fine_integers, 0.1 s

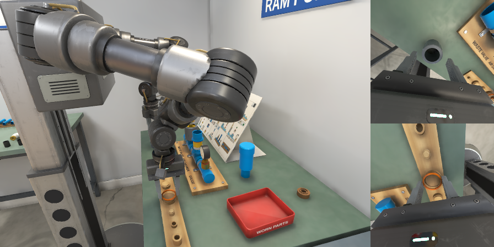R 283 -251 39, 0 0 -100, -100 0 0, 46. L 275 152 89, 0 1 -100, 47 -88 -1, 74. Base. Camera 252 -779 491, 17 91 -38, 97 -21 -6
28314,-25058,3903,22173,-22228,46,4643,27454,15202,8856,-30401,-7546,-11,7417,0,0,0

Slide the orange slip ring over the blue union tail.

29818,-23182,6927,22471,-21933,40,4251,27465,15249,8845,-30408,-7548,-5,7416,-2,0,-4
